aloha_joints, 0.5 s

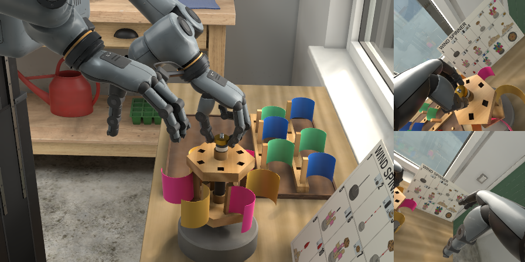R joints 53 124 -59 134 -108 29 -131, 466 -295 379, 22 1 -98, 97 6 22, 96, tips 17 -13 122, 29 106 123, 6 107 125, -18 107 121. L joints 43 19 -63 107 9 -100 83, 515 -56 252, 3 1 -100, -99 -14 -3, 26, tips 17 -21 123, 25 -65 124, 6 -63 125, -13 -40 66. Torso joints 780. Base. Camera 828 -1047 812, -31 83 -47, 93 36 2
[0.757, 0.324, -1.107, 1.869, 0.148, -1.753, 1.441, 0.27, 0.017, -0.021, 0.123, 0.025, -0.065, 0.124, 0.006, -0.063, 0.125, -0.013, -0.040, 0.066, 0.922, 2.156, -1.026, 2.345, -1.886, 0.515, -2.289, 1.00, 0.017, -0.013, 0.122, 0.029, 0.106, 0.123, 0.006, 0.107, 0.125, -0.018, 0.107, 0.121, 0.780, 0.000, 0.000, 0.000]

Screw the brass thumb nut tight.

[0.754, 0.325, -1.108, 1.873, 0.147, -1.755, 1.442, 0.07, 0.017, -0.035, 0.121, 0.025, -0.058, 0.123, 0.006, -0.057, 0.122, -0.013, -0.040, 0.062, 0.922, 2.157, -1.025, 2.346, -1.886, 0.515, -2.288, 1.00, 0.017, -0.013, 0.122, 0.029, 0.106, 0.124, 0.006, 0.107, 0.125, -0.018, 0.107, 0.121, 0.780, 0.000, 0.000, 0.000]
